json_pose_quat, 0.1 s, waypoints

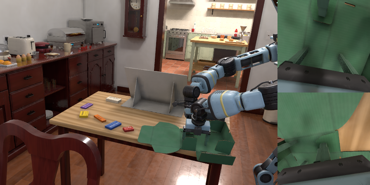R 585 -21 22, 2 26 -97, -11 -96 -26, 0. L 569 97 16, -2 -20 -98, -99 10 0, 99. Base. Camera 846 1183 619, 1 -95 -32, -100 -3 5
{"right": {"position": [0.585, -0.021, 0.022], "rotation": [0.132, -0.990, 0.057, -0.005], "gripper": 0.000}, "left": {"position": [0.569, 0.097, 0.016], "rotation": [0.075, 0.666, -0.739, 0.068], "gripper": 0.099}, "base": [0.000, 0.000, 0.000]}

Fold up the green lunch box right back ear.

{"right": {"position": [0.583, -0.053, 0.067], "rotation": [0.089, -0.994, 0.057, -0.003]}, "left": {"position": [0.567, 0.097, 0.003], "rotation": [0.078, 0.666, -0.739, 0.065], "gripper": 0.100}}
